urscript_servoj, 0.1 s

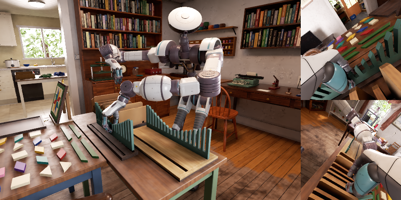R joints 81 85 -46 123 114 -68 -39, 528 -337 283, 0 -1 -100, 30 95 -1, 17, tips 21 39 153, 30 77 155, 6 77 154. L joints 101 19 -89 90 41 -66 63, 791 -123 59, 0 1 -100, -96 29 0, 8, tips 19 -45 154, 30 -73 155, 7 -73 155. Torso joints 426. Base. Camera 1430 637 487, -77 -58 -26, -59 80 -1
servoj([1.4213, 1.4886, -0.8099, 2.1489, 1.9810, -1.1823, -0.6793]) # right
rq_move(218) # right
set_thumb([0.021, 0.039, 0.153]) # right
set_index([0.030, 0.077, 0.155]) # right
set_middle([0.006, 0.077, 0.154]) # right
servoj([1.7552, 0.3364, -1.5530, 1.5785, 0.7116, -1.1535, 1.0989]) # left
rq_move(238) # left
set_thumb([0.019, -0.045, 0.154]) # left
set_index([0.030, -0.073, 0.155]) # left
set_middle([0.007, -0.073, 0.155]) # left
set_torso([0.426])
set_base([0.000, 0.000, 0.0000])

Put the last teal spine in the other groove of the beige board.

servoj([1.4213, 1.4891, -0.8099, 2.1498, 1.9808, -1.1820, -0.6788]) # right
rq_move(217) # right
servoj([1.7809, 0.3521, -1.5274, 1.6090, 0.7433, -1.1877, 1.0825]) # left
rq_move(255) # left
set_thumb([0.022, -0.061, 0.149]) # left
set_index([0.029, -0.064, 0.152]) # left
set_middle([0.007, -0.065, 0.151]) # left
set_base([0.000, 0.000, 0.0001])
